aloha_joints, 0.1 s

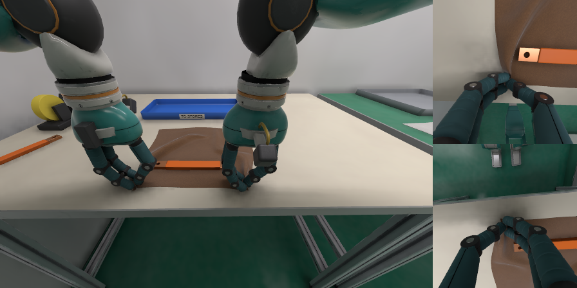R joints 92 43 -89 112 78 -73 2, 381 -53 18, 1 1 -100, 3 100 1, 0, tips 0 -6 146, 12 5 148, -12 6 147. L joints 71 57 -68 119 -108 86 -14, 386 160 17, 1 2 -100, -1 -100 -2, 0, tips 0 10 145, 12 -1 145, -12 -2 146. Torso joints 461. Base. Head 0 34. Camera 195 0 226, 83 0 -56, 0 -100 0
[1.237, 0.992, -1.194, 2.074, -1.892, 1.496, -0.247, 0.00, 0.000, 0.010, 0.145, 0.012, -0.001, 0.145, -0.012, -0.002, 0.146, 1.606, 0.743, -1.556, 1.956, 1.370, -1.269, 0.041, 0.00, 0.000, -0.006, 0.146, 0.012, 0.005, 0.148, -0.012, 0.006, 0.147, 0.461, 0.000, 0.000, 0.000, 0.001, 0.600]

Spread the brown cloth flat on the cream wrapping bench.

[1.236, 0.992, -1.196, 2.074, -1.896, 1.496, -0.246, 0.00, 0.000, -0.010, 0.134, 0.012, 0.012, 0.138, -0.012, 0.014, 0.138, 1.602, 0.742, -1.560, 1.953, 1.365, -1.267, 0.040, 0.00, 0.000, 0.016, 0.134, 0.012, -0.011, 0.139, -0.012, -0.013, 0.138, 0.461, 0.000, 0.000, 0.000, 0.002, 0.599]
